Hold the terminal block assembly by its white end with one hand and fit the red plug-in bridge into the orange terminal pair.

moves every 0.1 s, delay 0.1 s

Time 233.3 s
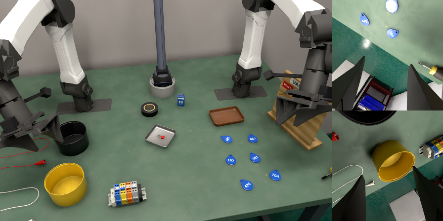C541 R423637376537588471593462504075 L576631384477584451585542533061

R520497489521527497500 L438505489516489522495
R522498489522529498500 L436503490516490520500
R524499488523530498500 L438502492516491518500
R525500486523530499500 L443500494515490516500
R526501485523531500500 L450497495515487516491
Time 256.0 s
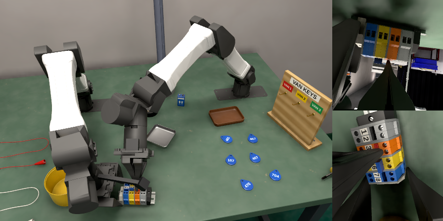C541 R468663356516596525494526404058 L478651350494560420600505496000

R503495497496500500500 L510443512495505507500
R505480495492499499510 L517446521497507505500
R508469498490498498500 L521456527500510504500
R510462501488497497510 L523467529501511502535
R511455503486497497500 L523477527502511501500
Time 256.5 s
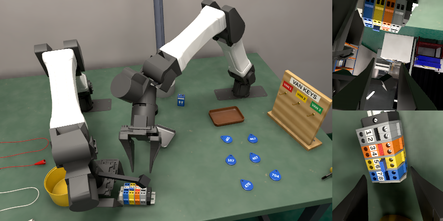C541 R469659356517596522495523403075 L484635357487558419599509491062

R511453506487496497500 L522482525502511501500
R510459505488497497500 L516485520
R508468504490497498500 L511486515500508502500
R504479504 L505487509
R502488503496499500500
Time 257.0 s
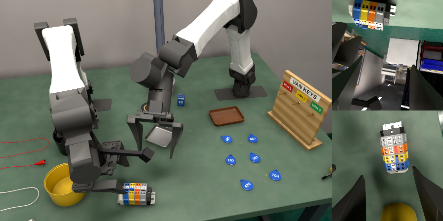C541 R473646357520597511499511401075 L491633364482561423598508483075

hold
hold
R490490498495504501500 L501490500
R480485494493508502500 L501490500
R468479493491512502500
R462472493490514502500
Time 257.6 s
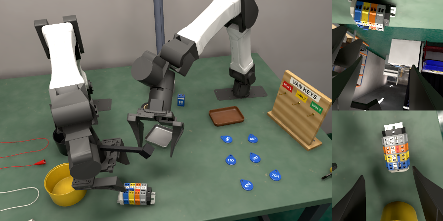C541 R472646358519598510499511401075 L491633364481561423598508482075

R461472493490514501500
R468477496492511501500
R480485498494507501500
hold
hold
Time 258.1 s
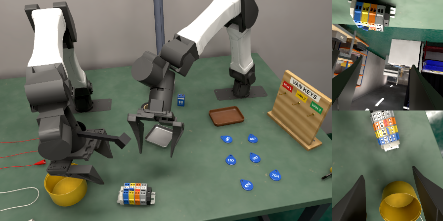C541 R460638357520598501486503401075 L491633364481561423598508482075

hold
hold
hold
hold
hold
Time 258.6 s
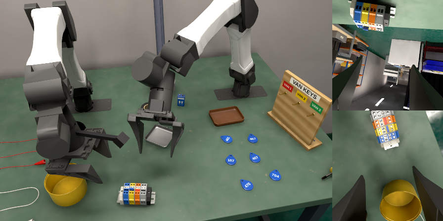C541 R460638357519598501486503401075 L491633364481561423598508482075

hold
hold
hold
hold
hold
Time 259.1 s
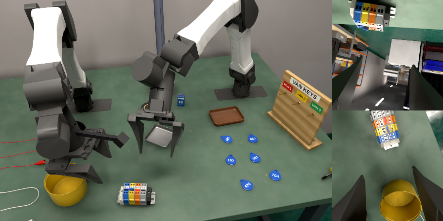C541 R460638357519598501486503401075 L491633364481561423598508482075

done
